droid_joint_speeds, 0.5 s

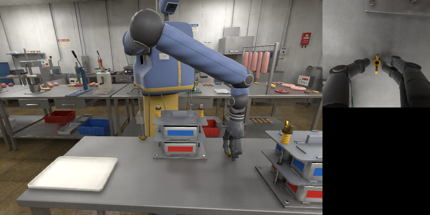R joints 94 6 -116 96 -64 1 19, 683 121 22, 0 0 -100, -94 34 0, 32, tips 0 -28 177, 15 26 178, -15 26 178. Torso joints 794. Base. Camera 1241 -381 485, -92 25 -31, 27 96 -2

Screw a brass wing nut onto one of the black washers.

[0.00, 0.00, 0.00, 0.00, -0.01, 0.00, 0.00, 0.84, 0.000, 0.010, -0.001, 0.000, -0.011, 0.000, 0.000, -0.012, 0.000, 0.000, 0.000, 0.000, 0.000]
